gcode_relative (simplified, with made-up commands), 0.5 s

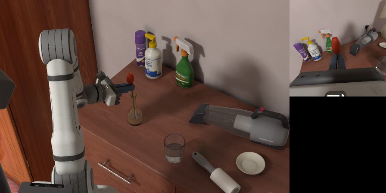R 535 -113 1013, 58 -78 -26, -81 -58 -6, 4. Camera -785 -347 2227, 72 10 -69, 10 -99 -4

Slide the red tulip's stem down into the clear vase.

G91 G1 X0.0 Y0.0 Z0.0 A0.0 B0.0 C0.0 S19.8
